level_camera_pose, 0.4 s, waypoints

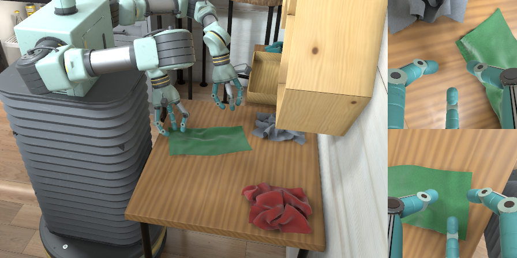R -63 777 993, 25 91 -33, -87 36 34, 45, tips 0 -31 146, 26 15 146, -26 15 146. L 133 775 1133, 23 91 -35, 5 -37 -93, 45, tips 0 31 147, 26 -15 147, -26 -15 147. Base. Camera 846, 0 62 79, 100 0 0
R484694498525591467413536534045t500500500i500500500m500500500 L533694533523591465505463407045t500500500i500500500m500500500 B500500500

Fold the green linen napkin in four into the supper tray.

R497694486536592488407535491045 L519694529532592479550465421045
